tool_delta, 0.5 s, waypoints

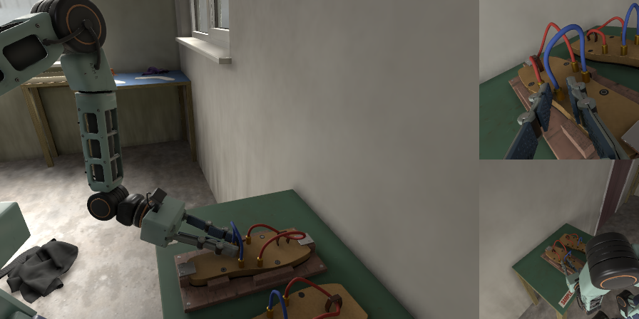R -24 442 484, 95 27 -18, -19 0 -98, 24. Base. Camera 1251, 0 44 90, 100 0 0

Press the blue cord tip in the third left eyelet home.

R523499445501488500513
